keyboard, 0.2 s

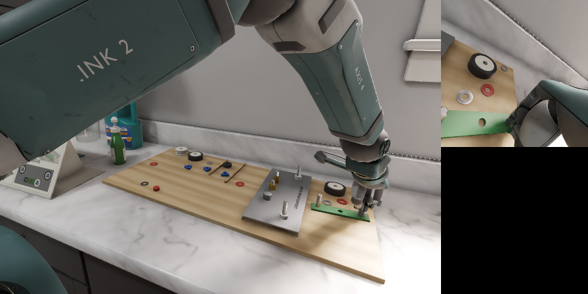R 357 334 486, 0 100 0, 84 -1 54, 0, tips 21 44 80, 17 49 125, 6 43 75. Base. Camera 362, 1 34 94, 100 -3 0

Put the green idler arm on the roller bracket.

> a12 s18 e1 index 1 -1 0
